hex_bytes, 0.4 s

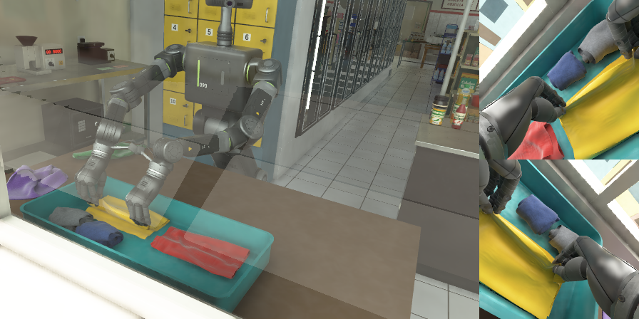R -396 615 1064, 1 100 3, -35 3 -94, 0, tips 15 41 125, 22 52 126, 2 47 125, -13 47 121, -28 48 109. L -239 614 972, 2 100 3, 57 -4 82, 0, tips 15 -39 125, 21 -51 126, 5 -47 126, -13 -47 121, -28 -49 109. Base. Camera 1463, 3 38 92, 100 -9 0

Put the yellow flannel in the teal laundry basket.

7EA89587C848807818FF58008008008008008008008008008008008008008008007E474F88C7E37F0802FFF800800800800800800800800800800800800800800800800800800
